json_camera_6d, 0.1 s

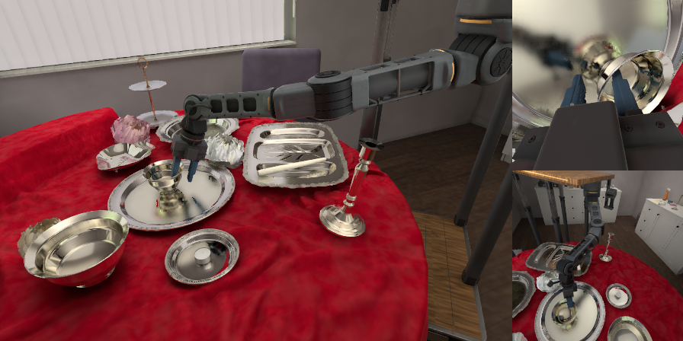R -229 17 935, -32 87 38, -88 -12 -45, 40. Camera 535, -5 -86 -51
{"arm": {"position": [-0.229, 0.017, 0.935], "rotation": [0.347, 0.477, -0.808, -0.883, -0.124, -0.452], "gripper": 0.040}}

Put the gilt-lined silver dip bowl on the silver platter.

{"arm": {"position": [-0.230, 0.017, 0.936], "rotation": [0.347, 0.477, -0.808, -0.883, -0.123, -0.452], "gripper": 0.040}}
